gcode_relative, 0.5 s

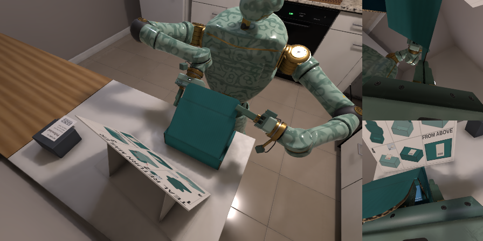R 550 -98 942, 79 -2 -61, -5 -100 -3, 34. L 524 122 1013, -14 -98 12, 67 -1 74, 2. Base. Camera 1014 156 1469, -57 -31 -76, -49 87 1

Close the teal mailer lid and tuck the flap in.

T1 G91 G1 X-19.4 Y-2.5 Z16.8 A0.1 B0.5 C-0.5 S34.2
T2 G91 G1 X0.0 Y0.0 Z0.0 A0.0 B0.0 C0.0 S0.0
